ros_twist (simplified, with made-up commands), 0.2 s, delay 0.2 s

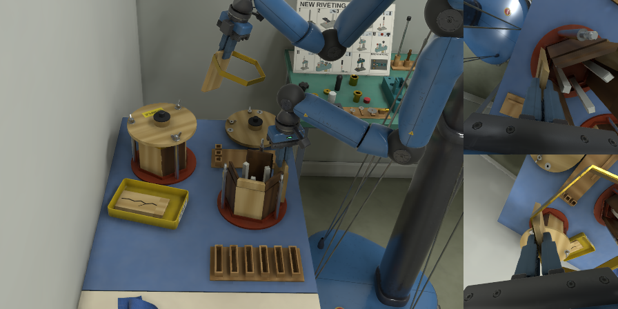R 590 -135 362, 28 4 -96, -77 60 -20, 10. L 380 109 161, -1 0 -100, 91 40 0, 7. Base. Camera 448 1275 1149, 5 -76 -64, -99 -11 5

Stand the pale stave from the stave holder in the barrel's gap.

right_twist: {linear: {x: 0.000, y: 0.000, z: 0.000}, angular: {x: 0.00, y: 0.00, z: 0.00}}
right_gripper: {position: 0.000}
left_twist: {linear: {x: 0.023, y: 0.009, z: -0.001}, angular: {x: 0.00, y: 0.00, z: 0.00}}
left_gripper: {position: 0.000}
cmd_vel: {linear: {x: 0.000, y: 0.000}, angular: {z: 0.00}}
